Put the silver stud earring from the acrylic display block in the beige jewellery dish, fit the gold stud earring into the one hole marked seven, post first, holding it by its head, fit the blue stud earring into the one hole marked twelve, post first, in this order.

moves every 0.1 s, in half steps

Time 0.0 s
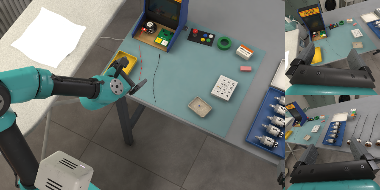C562 R608830356510534593598512485094 L478812438557544570565528429094

L500500500500500500460
L508504502500502502460
L522510504497504504460
L537518508493508505460
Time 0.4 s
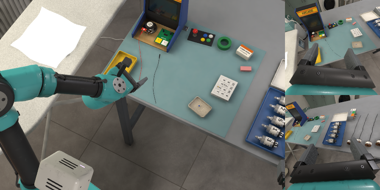C562 R608830356510534593598512485094 L481814439558546568563528428071

L551524512493512505460
L564532515491514506460
L576538515488518508460
L586544517488520510463
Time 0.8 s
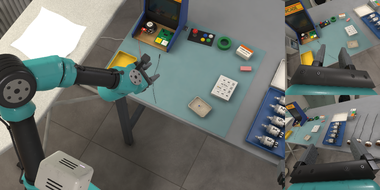C562 R607830356510535593598512485094 L496821442562554557552525419035

L590548520488522508500
L590548520489522506500
L588550518489522506500
L588550518489524506500
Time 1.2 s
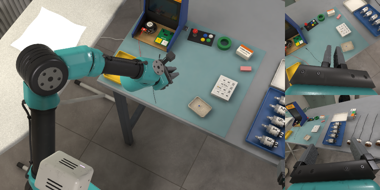C562 R607830356510535593598512485094 L516833447567562541537520409011

L588552520489524504500
L586550519489522504500
L588550518489524502500
L588550518489524502500
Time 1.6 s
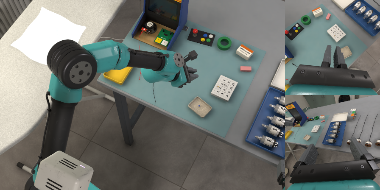C562 R607830356510535593598512485094 L535844451571566523520513403011

L588552518490524500500
L585552515490524498500
L582556517490522498500
L581554514493522496500
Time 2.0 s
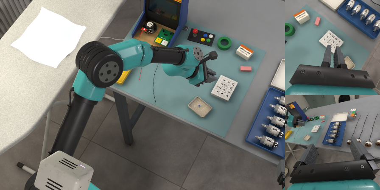C562 R608830356510535593598512485094 L553857454574567505502505400011

L573550513493522496500
L563544511493518494500
L549534508497514495500
L535526507496510497500
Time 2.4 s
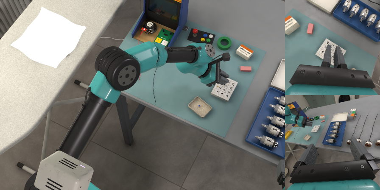C562 R608830356510535593598512485094 L566866457575566493489501401011

L524518503498508498500
L514510503498504498500
hold
hold
